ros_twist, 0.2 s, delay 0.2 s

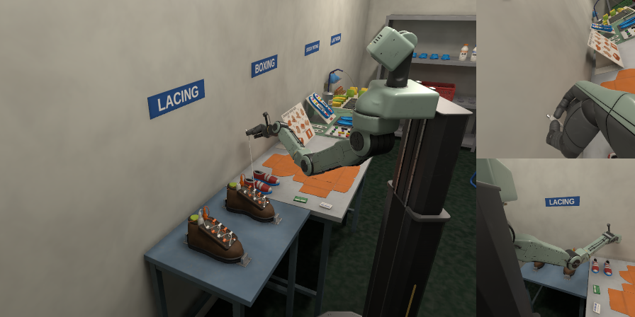R 500 -785 291, 91 -19 -38, -28 -94 -18, 0, tips 23 42 129, 25 67 130, 8 54 75, -13 52 67. Base. Camera 508 1066 1002, 2 -90 -43, -100 -2 -1

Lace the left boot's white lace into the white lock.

twist: {linear: {x: 0.086, y: 0.110, z: 0.186}, angular: {x: -0.29, y: -0.13, z: 0.22}}
gripper: {position: 0.000}
thumb: {thumb_x: 0.000, thumb_y: 0.000, thumb_z: 0.000}
index: {index_x: 0.000, index_y: 0.000, index_z: 0.000}
middle: {middle_x: 0.000, middle_y: 0.000, middle_z: 0.000}
ring: {ring_x: 0.000, ring_y: 0.000, ring_z: 0.000}
cmd_vel: {linear: {x: 0.000, y: 0.000}, angular: {z: 0.00}}
